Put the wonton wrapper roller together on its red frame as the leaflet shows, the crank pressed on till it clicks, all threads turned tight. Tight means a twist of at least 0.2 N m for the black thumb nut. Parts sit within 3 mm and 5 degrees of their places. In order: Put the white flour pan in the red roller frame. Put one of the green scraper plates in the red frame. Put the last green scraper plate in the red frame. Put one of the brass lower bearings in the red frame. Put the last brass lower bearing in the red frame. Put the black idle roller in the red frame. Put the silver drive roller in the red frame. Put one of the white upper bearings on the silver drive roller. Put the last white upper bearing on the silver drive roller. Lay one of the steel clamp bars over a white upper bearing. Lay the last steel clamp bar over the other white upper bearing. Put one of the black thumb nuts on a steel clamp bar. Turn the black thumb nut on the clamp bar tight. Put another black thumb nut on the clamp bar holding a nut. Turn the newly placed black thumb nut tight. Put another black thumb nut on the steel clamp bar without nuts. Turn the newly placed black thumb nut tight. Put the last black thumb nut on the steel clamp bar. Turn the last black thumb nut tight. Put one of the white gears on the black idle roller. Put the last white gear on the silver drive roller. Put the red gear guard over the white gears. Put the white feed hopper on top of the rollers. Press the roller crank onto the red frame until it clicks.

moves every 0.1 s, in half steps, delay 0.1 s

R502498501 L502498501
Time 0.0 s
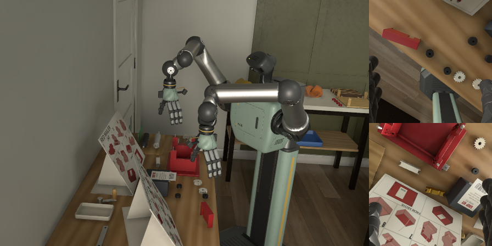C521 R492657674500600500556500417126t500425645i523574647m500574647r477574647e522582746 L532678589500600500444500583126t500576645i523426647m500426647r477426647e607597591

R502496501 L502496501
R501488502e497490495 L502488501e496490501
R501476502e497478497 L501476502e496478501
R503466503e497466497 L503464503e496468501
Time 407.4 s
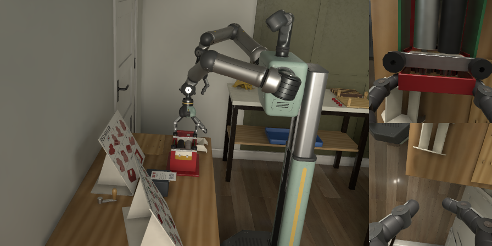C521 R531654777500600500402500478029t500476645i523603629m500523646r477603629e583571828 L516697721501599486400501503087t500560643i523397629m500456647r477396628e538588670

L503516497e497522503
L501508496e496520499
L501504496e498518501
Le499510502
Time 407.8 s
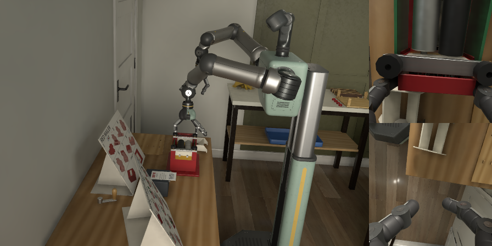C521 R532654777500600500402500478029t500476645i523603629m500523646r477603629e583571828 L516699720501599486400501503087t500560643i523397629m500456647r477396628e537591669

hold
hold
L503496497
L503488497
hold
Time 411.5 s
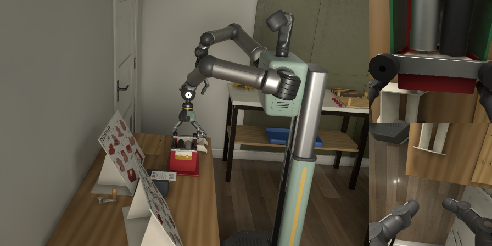C521 R531654777500600500402500478029t500476645i523603629m500523646r477603629e583571828 L516701721500599488400501503111t500571644i523397629m500443646r477396628e537593669

Lt500498501
hold
hold
L502482499
L502468501
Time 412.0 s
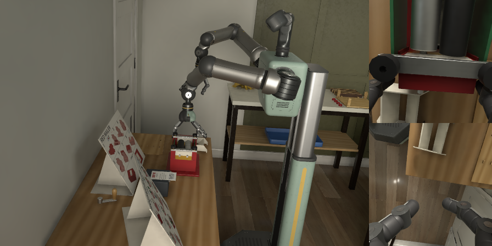C521 R531654777500600500402500478029t500476645i523603629m500523646r477603629e583571828 L516700721500599488400501503106t500570645i523397629m500446646r477396628e537592669

L502464501
L504470501
L502480501
hold
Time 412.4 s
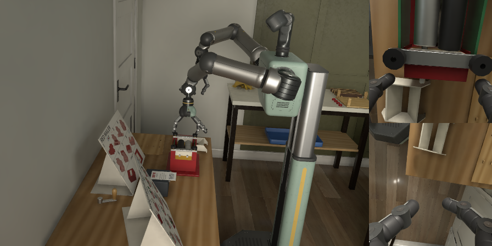C521 R531654777500600500402500478029t500476645i523603629m500523646r477603629e583571828 L516694722500599488400501503106t500569645i523397629m500446646r477396628e538588668

hold
hold
Rt500497501i500499501m500503501r500499501
Rt500485505i500492507m500515504r500492507
Rt500470505i500482513m500528504r500482513
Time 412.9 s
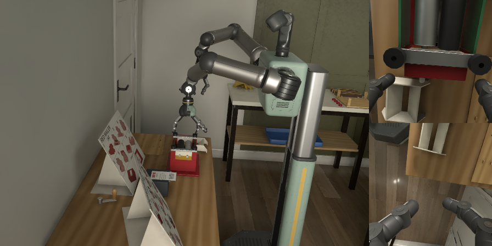C521 R531654777500600500402500478037t500472646i523601631m500527648r477601630e583571828 L516694722500599488400501503106t500569645i523397629m500446646r477396628e538588668

Rt500458501i500475515m500541500r500475515
Rt500461496i500479511m500537496r500478511
Rt500474495i500487506r500487506
Rt500486495
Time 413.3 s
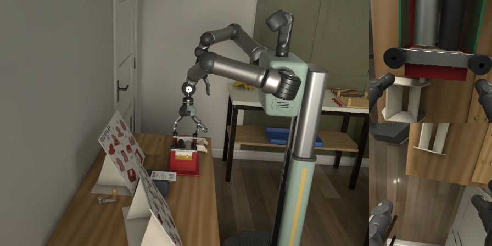C521 R531654777500600500402500478121t500431647i523576646m500570648r477576645e583571828 L516694722500599488400501503106t500569645i523397629m500446646r477396628e538588668

Rm500504499
Rt500496499
R503512490500492500500t500500499i500498500m500499500r500498500e493496494 L503480497
R504534478500476500500t500506502i500496501m500496501r500496501e484490485 L504450495502500501500
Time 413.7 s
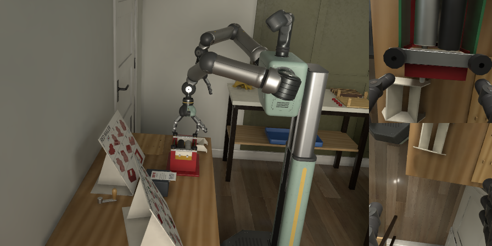C521 R531656776500600499404500474126t500426645i523573647m500573647r477573647e583571828 L516691722500599488400501503106t500569645i523398629m500446646r477396628e538588668

R504556466500462500500t500501500i500499500m500499500r500499500e468498480 L503430478
R505572456500452500500t500504502i500498501m500498501r500497501e454516478 L507422450502500499500
R504580451500446500500t500513503i500493502m500493502r500493502e446532477 L511432424504500499500
R504582451499444502500t500501500i500499500m500499500r500499500e445536473 L512452405504500499500
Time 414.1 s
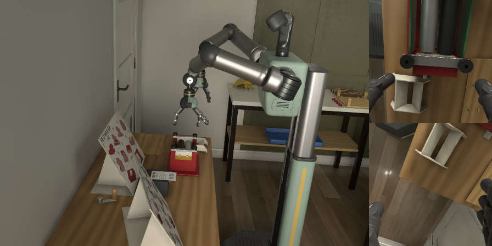C521 R532671768501600500417500444121t500431647i523570648m500570648r477569648e573573823 L517677712500600490400500503106t500569645i523397629m500446646r477396628e537576654

R504582451499444502500t500507502i500497501m500497501r500497501e445530467 L512468397504500499500
R504584451499444502500t500493497i500503498m500503498r500503498e443534462 L513470393
R504584451499444502500r500503499e443546462 L515470394502500499500
R506582454499444502500e446558463 L515472396502500499500
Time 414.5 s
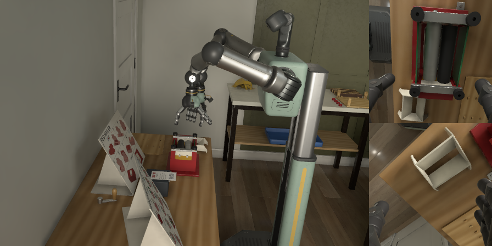C521 R532690758500600500448500415120t500431646i523569647m500569647r477569647e561581815 L519670690500600493400500503106t500569645i523398629m500446646r477396628e539571629

R504582457500444500500e452568467 L513472395502500499500
R503582461500446500500i500501500m500501500e458566466 L512472397502500499500
R504574474499456502500t500499500e471558472 L512472397504500499500e548484404
R504562487499472502500e483556487 L513470395e561472410
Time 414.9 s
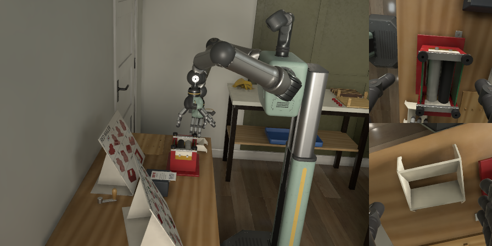C521 R532708750500600500485500401125t500428645i523571646m500571646r477571647e552595808 L521665666500600496400500503106t500569645i523397629m500446646r477396628e548567605

R504538495499488502500e494542498 L514470398502500501500e564474419
R504516501e499522502 L514470398502498499500
R501502502500498500500 L514472400502498499500
R500498500 L511474401502500501500
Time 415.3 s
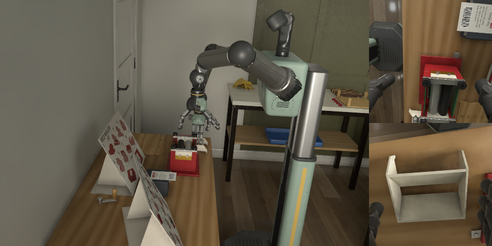C521 R533713749500600500491500400126t500427645i523571646m500571647r477571647e551600808 L524658644500600499400500503106t500569645i523398629m500446646r477396628e563564586

L510476411502500501500
L509480430502500501500
L506486458
L504494487
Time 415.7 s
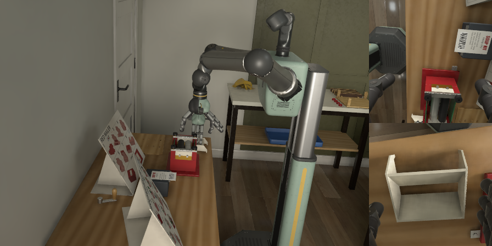C521 R533713749500600500492500400126t500427645i523571646m500571647r477571647e551600808 L526654628500600501400500503106t500569645i523398629m500446646r477396628e574568575

L502496501
hold
hold
hold
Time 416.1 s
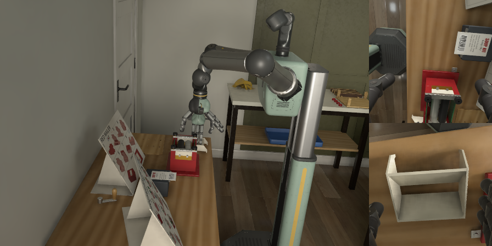C521 R532713749500600500492500400126t500427645i523571646m500571647r477571647e551600808 L525654628500600500400500503106t500569645i523398629m500446646r477396628e574568575

hold
R501498504
hold
hold
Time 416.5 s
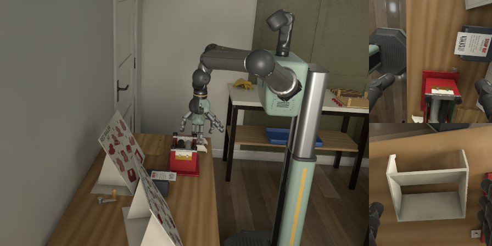C521 R532713749500600500492500400126t500427645i523571646m500571647r477571647e551600808 L525654628500600500400500503106t500569645i523398629m500446646r477396628e574568575

hold
hold
R504502501
R504506501
R504510501
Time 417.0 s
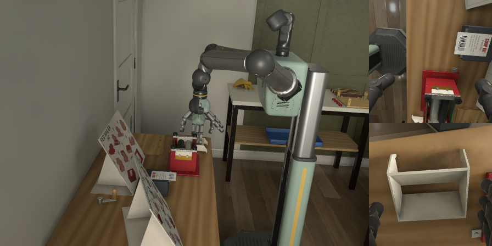C521 R533714750500600500492500400126t500427645i523571646m500571647r477571647e551601808 L525654628500600500400500503106t500569645i523398629m500446646r477396628e574568575

R502510501
R502510501
R502510501
R504510501
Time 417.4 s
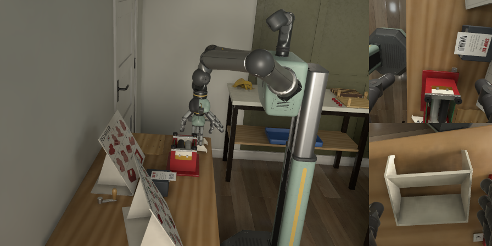C521 R533716750500600500492500400126t500427645i523571646m500571647r477571647e551602807 L525654628500600500400500503106t500569645i523398629m500446646r477396628e574568575

R504510501
R502510501
R502510501
R502510501
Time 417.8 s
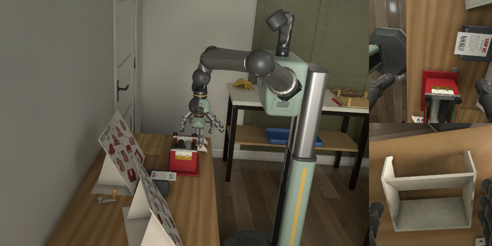C521 R533719750500600500491500400126t500427645i523571646m500571647r477571647e551604807 L525654628500600500400500503106t500569645i523398629m500446646r477396628e574568575

R502510501
R502508501
R502504501
hold
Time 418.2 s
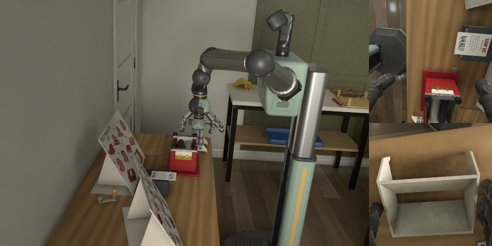C521 R533721750500600500492500400126t500427645i523571646m500571647r477571647e551605807 L525654628500600500400500503106t500569645i523398629m500446646r477396628e574568575

R502500501
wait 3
Rt500503500i500496500m500496500r500497500
Rt500507500i500493500m500493500r500493500
Rt500510500i500490500m500490500r500491500
Rt500510500i500495500m500495500r500490500
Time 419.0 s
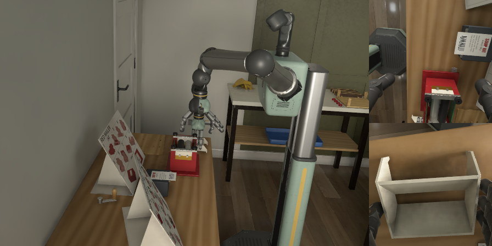C521 R533721749500600500492500400116t500432645i523566647m500565647r477566647e551605807 L525654628500600500400500503106t500569645i523398629m500446646r477396628e574568575

Ri500495500m500495500r500496500
Rt500498500i500498500m500498500r500501500
Rt500505502i500495501m500495501r500497501
Rt500512504i500493502m500493502r500493502
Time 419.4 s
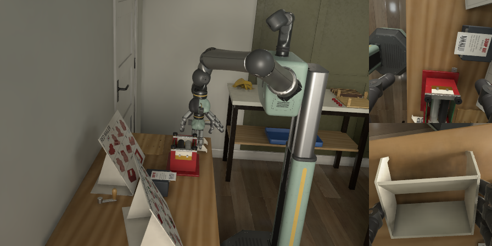C521 R533721750500600500491500400110t500434645i523562647m500562647r477562647e551605807 L525654628500600500400500503106t500569645i523398629m500446646r477396628e574568575

Rt500516504i500492502m500492502r500492502
Rt500517502i500490501m500490501r500491501
Rt500517502
Rr500491501
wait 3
R501500502
hold
hold
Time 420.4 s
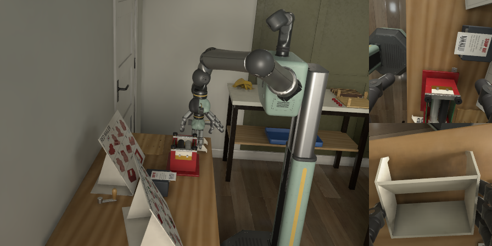C521 R533721750500600501492501400108t500435646i523561647m500561647r477561647e551605807 L525654628500600500400500503106t500569645i523397629m500446646r477396628e574568575

hold
R502470501
R502438501
R502414501e511444512
R504402501e515438513
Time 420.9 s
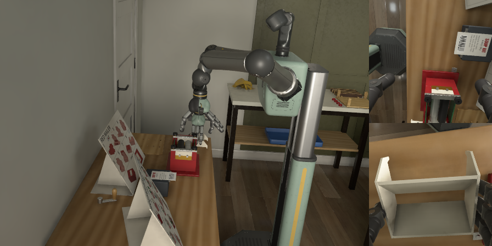C521 R533710750500600500492500400108t500435646i523561647m500561647r477561647e552598809 L525654628500600500400500503106t500569645i523398629m500446646r477396628e574568575

R502396501500498500500e519438514
R501400498e518442510
R496404486500498500500e511446499
R490410470e498450479
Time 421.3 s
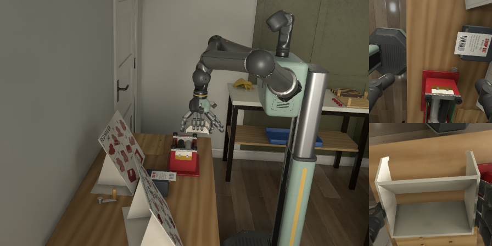C521 R532685748499600500493500400108t500435646i523561647m500561647r477561647e556585811 L525654628500600500400500503106t500569645i523398629m500446646r477396628e574568575

R482438442501498498500e475462451
R472468419e456480424
R468488405500498500500e450492410
R468498405
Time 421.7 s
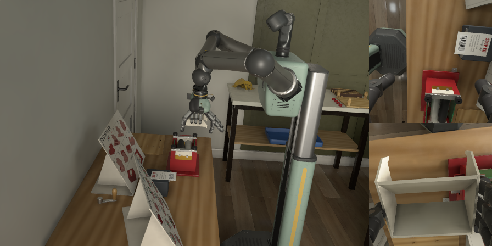C521 R526679730500600500494500400108t500435646i523561647m500561647r477561647e549579797 L525654628500600500400500503106t500569645i523398629m500446646r477396628e574568575

R468500405500498500500
R470498407
R471498410499498502500
R471500410e480504408
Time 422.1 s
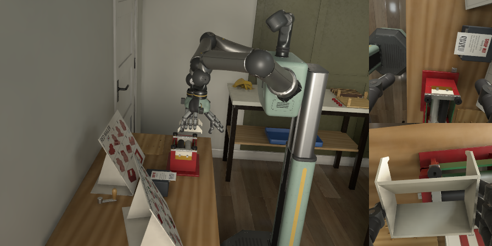C521 R519679711500600501495501400108t500435646i523561647m500561647r477561647e541581776 L525654628500600500400500503106t500569645i523398629m500446646r477396628e574568575

R470506414499498502500e485506406
R472514420e489514413
R482528449
R492538477498498501500
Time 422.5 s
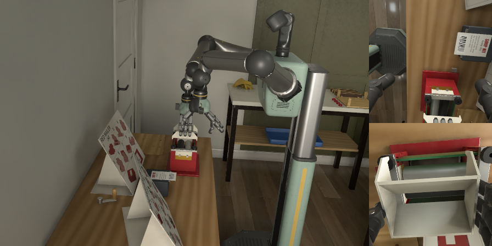C521 R513683694500600501496501400108t500435646i523561647m500561647r477561647e538584759 L525654627500600500400500503106t500569645i523398629m500446646r477396628e574568575

R499528496 L503498505
hold
hold
hold
